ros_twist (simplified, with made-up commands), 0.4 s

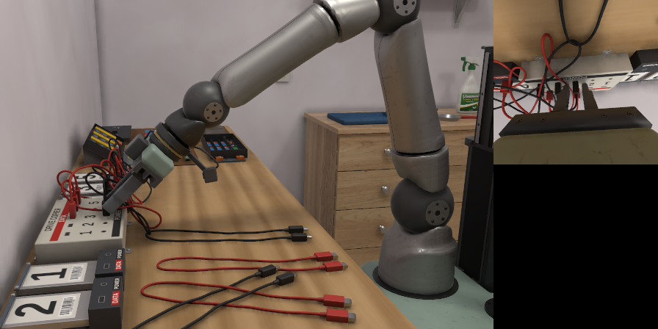R 618 40 64, 71 2 -70, -3 100 0, 24. Camera 538 867 335, -17 -95 -25, -99 17 0

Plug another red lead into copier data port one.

twist: {linear: {x: -0.019, y: 0.000, z: 0.019}, angular: {x: 0.00, y: 0.11, z: 0.00}}
gripper: {position: 0.024}
